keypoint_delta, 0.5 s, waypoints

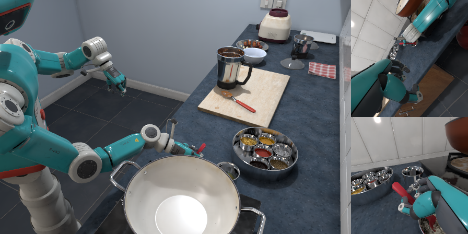R 73 577 586, 76 50 42, 51 -4 -86, 4, tips 12 20 72, 12 38 73, 4 30 42, -6 28 38, -14 27 34. L -194 473 752, 0 100 -1, -85 0 52, 16, tips 10 -13 72, 11 -48 73, 4 -29 49, -6 -27 43, -14 -26 39. Camera 655, 0 60 80, 100 0 0

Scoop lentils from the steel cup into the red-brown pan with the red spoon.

R526491515450559486450559497t500506497i501495497r500500500l500500500 L500500500505500497497500502t501500500m500500500l500500500
